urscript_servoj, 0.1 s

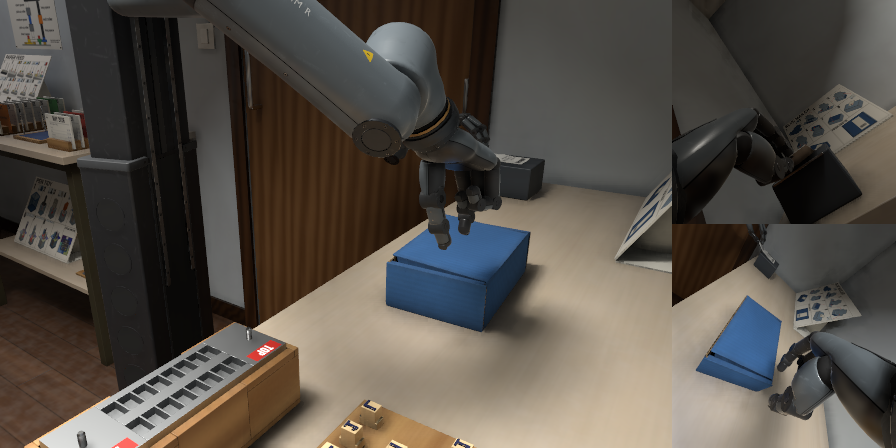R joints 49 75 -86 95 -57 17 112, 510 -208 146, 13 -3 -99, 47 88 3, 21, tips 17 20 124, 26 72 125, 6 44 75, -13 40 66. L joints -6 33 1 43 -10 66 39, 472 510 100, 82 -22 -53, -51 14 -85, 0, tips 17 -39 122, 24 -52 124, 6 -51 124, -13 -47 120. Torso joints 819. Base. Camera 577 -831 376, -32 88 -34, 94 33 -1
servoj([0.8495, 1.3141, -1.5080, 1.6597, -0.9972, 0.2935, 1.9526]) # right
rq_move(199) # right
set_thumb([0.017, 0.020, 0.124]) # right
set_index([0.026, 0.072, 0.125]) # right
set_middle([0.006, 0.044, 0.075]) # right
set_ring([-0.013, 0.040, 0.066]) # right
servoj([-0.0985, 0.5744, 0.0179, 0.7525, -0.1756, 1.1432, 0.6769]) # left
rq_move(255) # left
set_thumb([0.017, -0.039, 0.122]) # left
set_index([0.024, -0.052, 0.124]) # left
set_middle([0.006, -0.051, 0.124]) # left
set_ring([-0.013, -0.047, 0.120]) # left
set_torso([0.819])
set_base([0.000, 0.000, 0.0000])

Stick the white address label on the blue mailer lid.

set_middle([0.006, 0.044, 0.076]) # right
servoj([-0.2158, 0.5950, 0.0700, 0.9704, -0.1936, 1.0451, 0.7333]) # left
set_thumb([0.018, -0.048, 0.119]) # left
set_index([0.024, -0.048, 0.122]) # left
set_middle([0.006, -0.048, 0.122]) # left
set_base([0.000, 0.000, 0.0004])
